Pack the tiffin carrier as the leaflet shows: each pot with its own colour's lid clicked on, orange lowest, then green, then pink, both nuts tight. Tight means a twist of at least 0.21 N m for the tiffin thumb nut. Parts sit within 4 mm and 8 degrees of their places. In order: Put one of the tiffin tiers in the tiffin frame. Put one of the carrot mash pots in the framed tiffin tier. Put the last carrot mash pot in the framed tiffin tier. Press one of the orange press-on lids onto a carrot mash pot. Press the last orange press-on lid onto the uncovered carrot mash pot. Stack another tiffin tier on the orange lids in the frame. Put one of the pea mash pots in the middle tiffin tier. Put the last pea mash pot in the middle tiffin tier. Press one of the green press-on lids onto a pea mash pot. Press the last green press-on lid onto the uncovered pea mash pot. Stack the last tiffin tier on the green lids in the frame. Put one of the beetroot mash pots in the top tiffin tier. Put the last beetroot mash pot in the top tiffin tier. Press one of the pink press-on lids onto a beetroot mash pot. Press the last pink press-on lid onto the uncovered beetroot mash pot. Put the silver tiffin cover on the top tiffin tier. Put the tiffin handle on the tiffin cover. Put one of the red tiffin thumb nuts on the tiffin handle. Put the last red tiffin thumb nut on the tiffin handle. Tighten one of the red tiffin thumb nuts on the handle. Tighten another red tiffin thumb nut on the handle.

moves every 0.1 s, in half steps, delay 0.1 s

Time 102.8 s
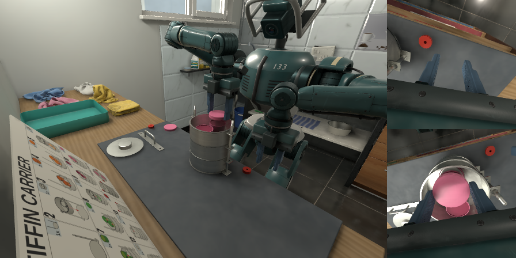C528 R522556390499600502566501425062e485496454 L558585359500600500573500431042e624522324

L500500500
hold
R500502500
R500510500
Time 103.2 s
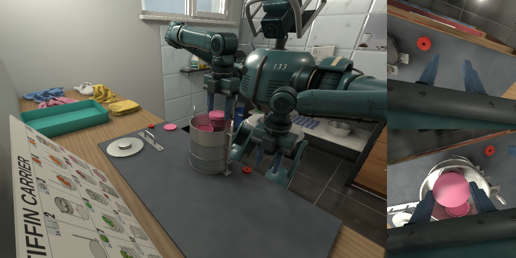C528 R522556390499600501567501425062e485496455 L558585359499600500573500431042e624522324

R500518502502500498500
R500524502
R498526500
R498526500
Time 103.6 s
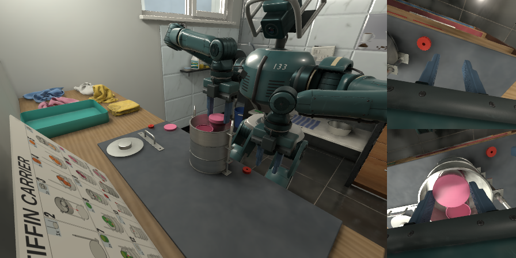C528 R522560390500600502567501425062e484499454 L558585359499600500573500431042e624522324

R500522500
R500520500
R500520500
R500514500
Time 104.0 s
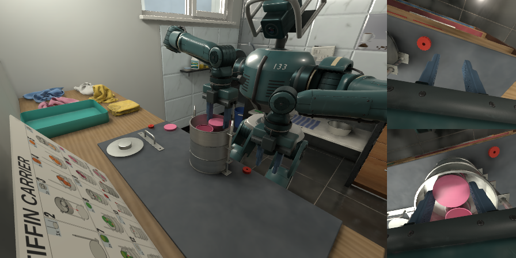C528 R522564390500600501566501425062e483500453 L558585359499600500573500431042e624522324

R500514500
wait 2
R500508500500500500514
R500504500500500500508
R500500500
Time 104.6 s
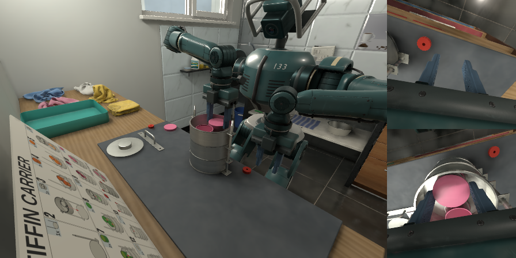C528 R522565390500600501566501425070e483501453 L558585359499600500573500431042e624522324

R500490500
R500468500
R496444504500500500506
R481434523e497470536
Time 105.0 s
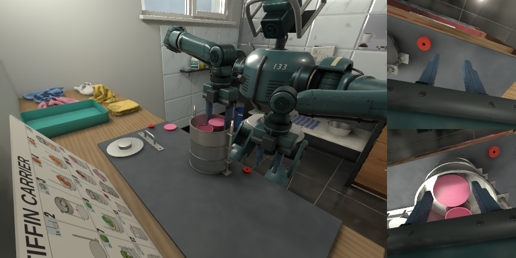C528 R522560390500600501567501425071e483498454 L558585359499600500573500431042e624522324

R462442546e486476561
R445474566e471496579
R437506577e464514590
R433522579e464524594
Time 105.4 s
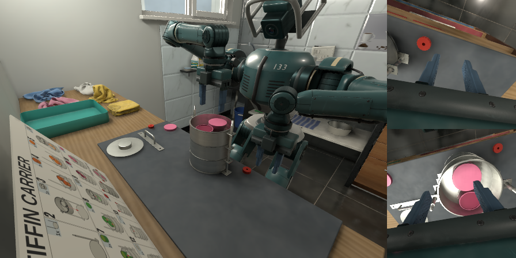C528 R513551401500600501567500425076e478497470 L558585359499600500573500431042e624522324

R433524579e468530597
R433524581e476532597
R433524581e484534599
R433524581e492536598
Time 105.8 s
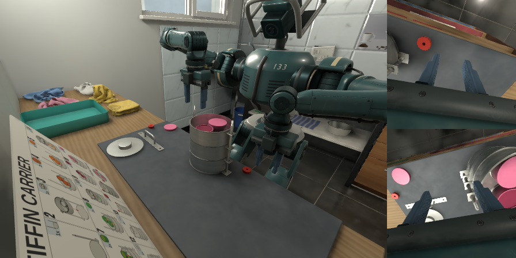C528 R499556418501600501567500425076e473504491 L558585359499600500573500431042e624522324

R433524581e498540596
R433526579e504544594
R433528579e512544590
R437540575e515546583
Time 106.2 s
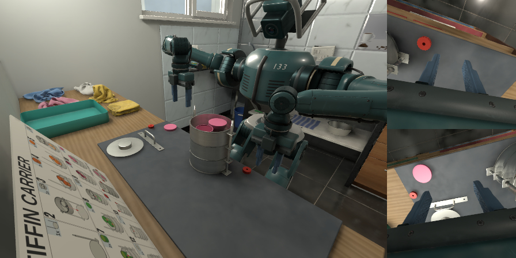C528 R485562435501600501567500425076e474513512 L558585359499600500573500431042e624522324

R443554568e519544573
R454574554
R468586539
R481582523
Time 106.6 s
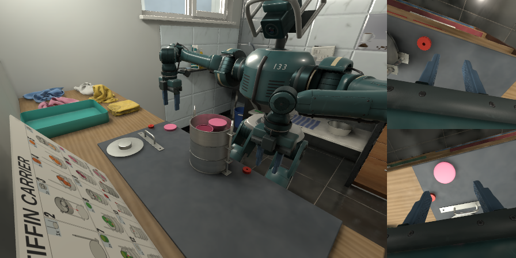C528 R474575448501600501567500425076e478522524 L558585359499600500573500431042e624522324

R492564510
R498536502
hold
hold
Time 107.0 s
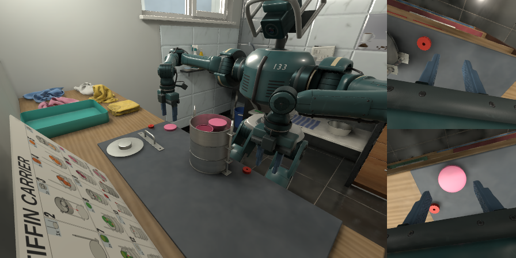C528 R473586451501600501567501425076e478525525 L558585359499600500573500431042e624522324

hold
hold
R502516500498500500500
R502536500
R502550500
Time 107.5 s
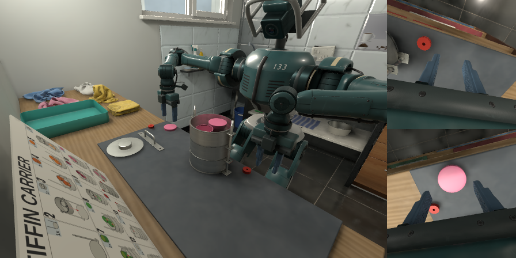C528 R473588451501600501567500425076e478526525 L558585359499600500573500431042e624522324

R502552498
R502546498
R500532500498500502479
R500516500
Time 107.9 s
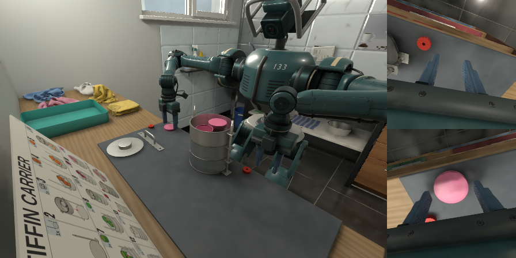C528 R473598450501600501567500425076e477528524 L558585359499600500573500431042e624522324

R500506500500500500500
R500502500
hold
hold
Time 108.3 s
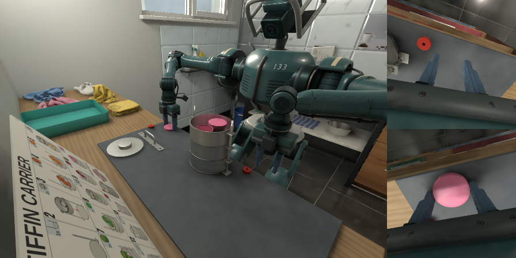C528 R473600450500600500567500425063e477528524 L558585359499600500573500431042e624522324

hold
R500502500500500500490
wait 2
R500472500e502488502
R500438500e506478510
R500410500
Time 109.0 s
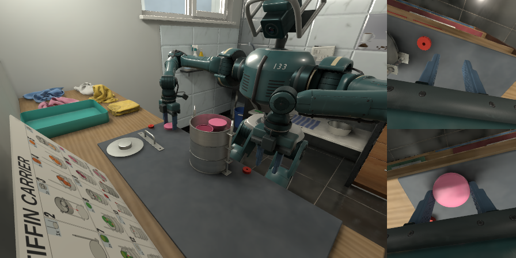C528 R473594450500600500567500425063e478526524 L558585359499600500573500431042e624522324

R500396500
R500388498
R502390492
R511394478
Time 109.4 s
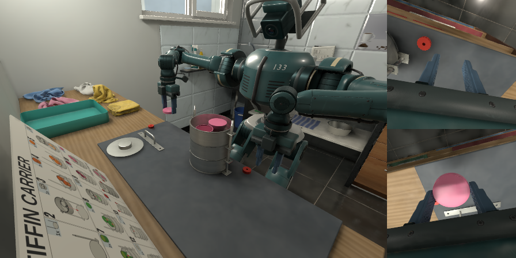C528 R473571450500600500567500425063e479521525 L558585359499600500573500431042e624522324

R520402461e488448454
R532418441
R541436422
R546458410
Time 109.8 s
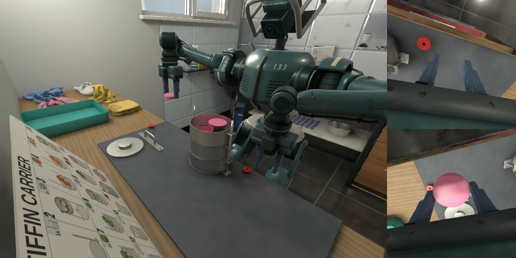C528 R480553438500600501567501425063e475510512 L558585359499600500573500431042e624522324

R550472406
R552480404e498456400
R552482402e506458398
R552484402e512466397
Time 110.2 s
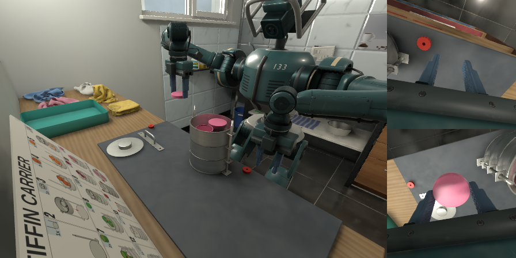C528 R490548418500600501567501425063e474501490 L558585359499600500573500431042e624522324

R552484402e518474397
R552484402e526476397
R552484402e534480401
R552486402e540486400
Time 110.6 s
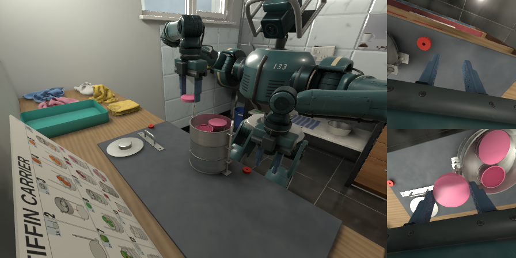C528 R501544397500600501566501425063e480495468 L558585359500600500573500431042e624522324

R548496406e542494406
R539528424
R528560447
R513564473
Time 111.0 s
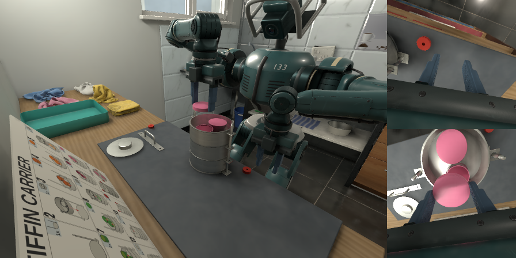C528 R510549380499600501567501425063e486497451 L558585359499600500573500431042e624522324

R504548490
R500526500
hold
hold
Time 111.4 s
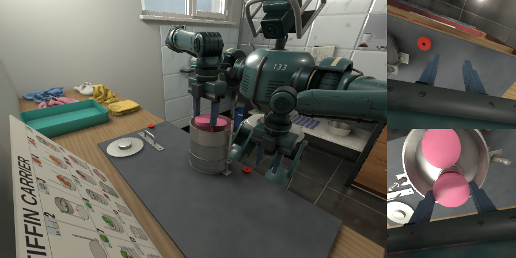C528 R510556379499600500567501425063e485500450 L558585359499600500573500431042e624522324

hold
R500508500
R500518502502500500500
R500526502
R500526500
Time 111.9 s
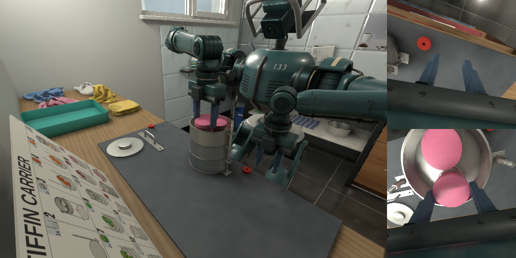C528 R510559379499600501567501425063e485501450 L558585359499600500573500431042e624522324

R500524500
R500522500
R500520500
R500518500
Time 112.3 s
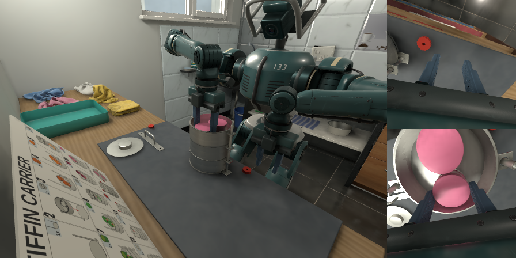C528 R510564379499600501566501425063e484504449 L558585359499600500573500431042e624522324

R500514500
hold
hold
R500508500500500500514
R500502500500500500508
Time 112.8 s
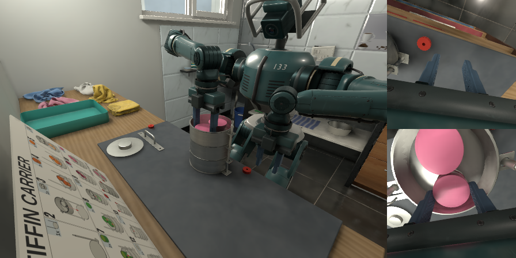C528 R510564379499600500566501425065e484504449 L558585359499600500573500431042e624522324

hold
R500490500
R500468500e506480504
R494442502500500500496e508470508
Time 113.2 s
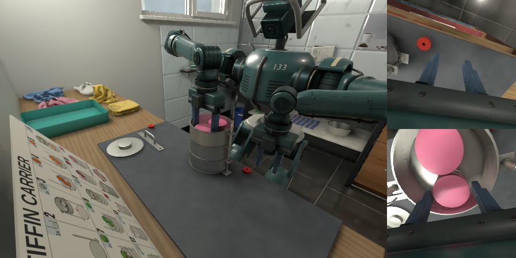C528 R510562379499600501566501425071e484502449 L558585359499600500573500431042e624522324

R470436511500502500500e501472522
R441450520
R415484527502504500500
R405514532
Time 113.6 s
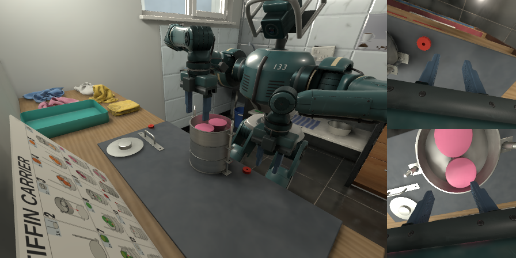C528 R499552383499600501565501424067e482499456 L558585359499600500573500431042e624522324

R401532534500502500500
R401532534500502500500
R399532534500504500500
R401532534e479522537
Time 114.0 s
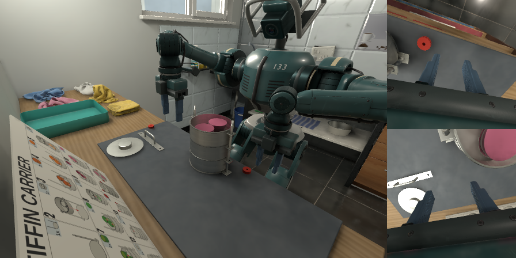C528 R478558390500600501564501423067e476505465 L558585359499600500573500431042e624522324

R399534534500502500500e483520533
R401532534500502500500
R401532534
R401532532500502502500
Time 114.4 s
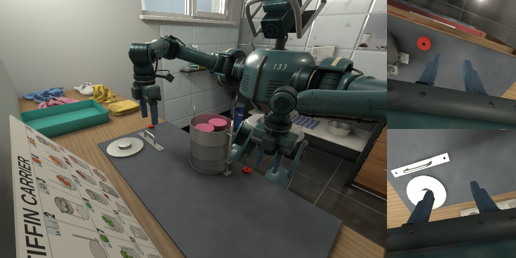C528 R457565398500600501563500422067e473510471 L558585359499600500573500431042e624522324

R401534534500504502500
R403538532500504500500
R413552530
R429568523500502500500
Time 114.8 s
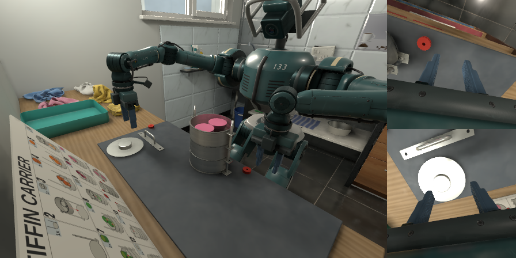C528 R437573405501600501561500421067e471517472 L558585359499600500573500431042e624522324

R457572516500502502500
R480562507500502502500
R494536502
hold
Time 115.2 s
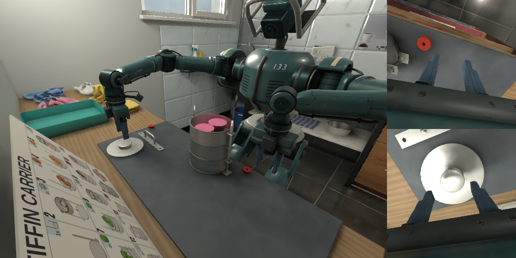C528 R431586407501600501560500420067e470524471 L558585359499600500573500431042e624522324

hold
hold
R502526496
R504552496
R504558498
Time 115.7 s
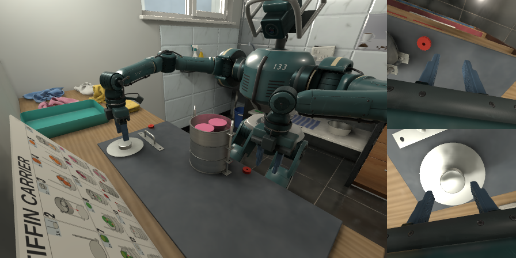C528 R431589407500600501560501420067e470526470 L558585359499600500573500431042e624522324

R500544498500500500477e502514494
R500526500 L500500500
R500510500
hold
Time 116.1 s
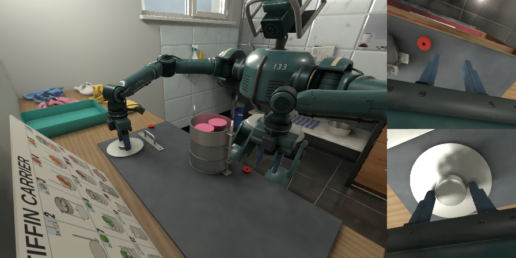C528 R432597406500600501560501420054e470528469 L558585359499600500573500431042e624522324

hold
hold
hold
R500472500
R500440500
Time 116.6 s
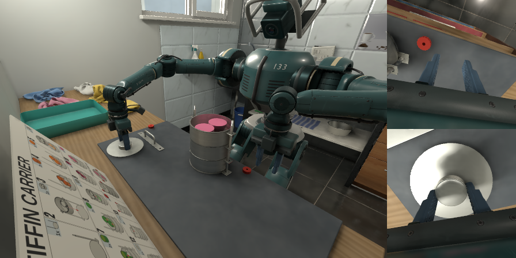C528 R432596407500600501560501420052e470528469 L558585359499600500573500431042e624522324

R500410498
R502398500500498500500
R510390498
R522394495500498500500
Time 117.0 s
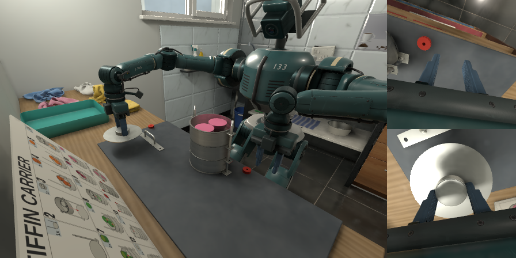C528 R432575406500600501561500420052e471519471 L558585359499600500573500431042e624522324

R542402488
R559412484500498500500
R575430481500496500500e512452506
R587444478e512458506
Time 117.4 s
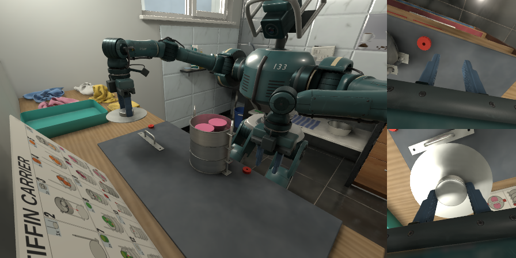C528 R444557403500600500562501422052e473509472 L558585359499600500573500431042e624522324

R595456476
R599464474500498500500
R601470474
R603470476
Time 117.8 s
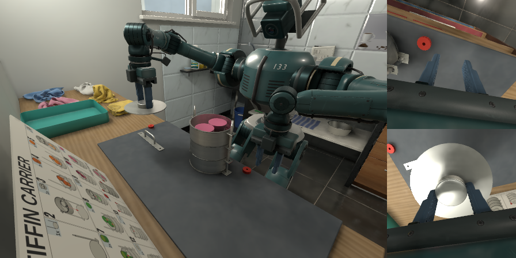C528 R465549398499600500563501422052e475503472 L558585359499600500573500431042e624522324

R601470476500498498500
R601468474
R601468474500498498500e525468469
R601468474500498500500e529466469
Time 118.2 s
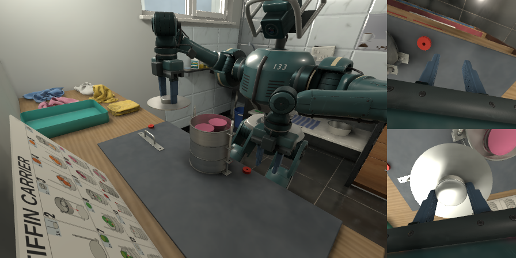C528 R486542392500600501564501423052e479497466 L558585359500600500573500431042e624522324

R601470476500498500500e531470463
R603472474e534472459
R599488474500496498500e534478459
R593510476
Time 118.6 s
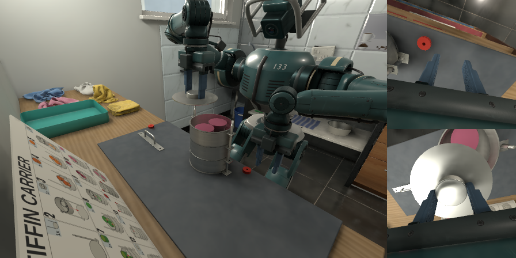C528 R508537387499600501565501424052e486491458 L558585359499600500573500431042e624522324

R561546485500498500500
R530574493500498500500
R508578498
R502562500
